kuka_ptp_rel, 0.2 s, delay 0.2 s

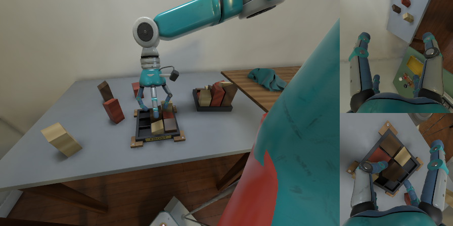R joints 53 55 -71 96 93 -75 -7, 386 -245 94, -28 21 -94, 60 80 0, 52, tips 0 -33 123, 85 0 117, 0 33 123, -85 0 116. L joints -13 42 62 139 -73 94 -132, 264 404 393, 65 -55 -52, -75 -55 -36, 126, tips 0 73 123, 73 0 123, 0 -73 123, -73 0 123. Torso joints 513. Base. Head -46 43. Camera 134 -59 352, 51 -52 -68, -72 -70 0

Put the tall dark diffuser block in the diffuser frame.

R: PTP_REL {A1 2.75, A2 3.67, A3 2.11, A4 7.34, A5 -3.85, A6 0.82, A7 11.63}
R: GRIP(55.2)
R: SET_thumb({thumb_x 0.0, thumb_y -1.0, thumb_z 0.3})
R: SET_index({index_x 1.0, index_y 0.0, index_z -0.7})
R: SET_middle({middle_x 0.0, middle_y 0.9, middle_z 0.1})
R: SET_ring({ring_x -2.7, ring_y 0.0, ring_z -2.4})
